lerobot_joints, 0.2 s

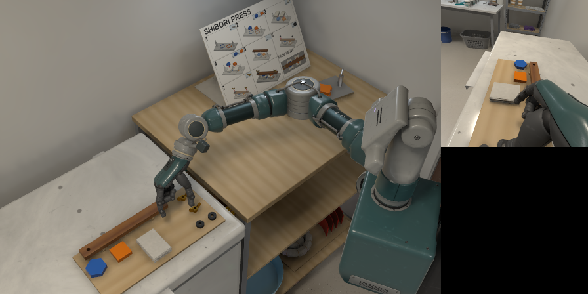R joints 81 40 -87 85 117 -53 -8, 562 -14 77, -36 31 -88, 65 76 1, 45, tips 15 5 125, 15 88 126, 6 43 75, -10 40 66, -22 39 59. Torso joints 652. Base. Camera 116 753 1179, 27 -66 -70, -92 -38 0
{"j1.pos": 81.3, "j2.pos": 40.2, "j3.pos": -86.8, "j4.pos": 84.7, "j5.pos": 116.6, "j6.pos": -52.8, "j7.pos": -7.9, "grip.pos": 47, "thumb_x.pos": 15.3, "thumb_y.pos": 5.5, "thumb_z.pos": 124.6, "index_x.pos": 14.9, "index_y.pos": 87.6, "index_z.pos": 125.5, "middle_x.pos": 6.3, "middle_y.pos": 43.2, "middle_z.pos": 74.6, "ring_x.pos": -9.7, "ring_y.pos": 39.9, "ring_z.pos": 66.4, "little_x.pos": -21.6, "little_y.pos": 38.9, "little_z.pos": 59.5, "t1.pos": 652.4, "forward.pos": 0.0, "left.pos": 0.0, "turn_left.pos": 0.0}

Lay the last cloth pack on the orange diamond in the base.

{"j1.pos": 79.9, "j2.pos": 28.1, "j3.pos": -85.6, "j4.pos": 72.3, "j5.pos": 119.8, "j6.pos": -57.4, "j7.pos": -16.5, "grip.pos": 47, "thumb_x.pos": 15.2, "thumb_y.pos": 5.4, "thumb_z.pos": 124.6, "index_x.pos": 15.0, "index_y.pos": 87.1, "index_z.pos": 125.5, "middle_x.pos": 6.3, "middle_y.pos": 43.7, "middle_z.pos": 74.4, "ring_x.pos": -9.8, "ring_y.pos": 40.4, "ring_z.pos": 66.2, "little_x.pos": -21.5, "little_y.pos": 39.0, "little_z.pos": 59.4, "t1.pos": 652.5, "forward.pos": 0.0, "left.pos": 0.0, "turn_left.pos": 0.0}
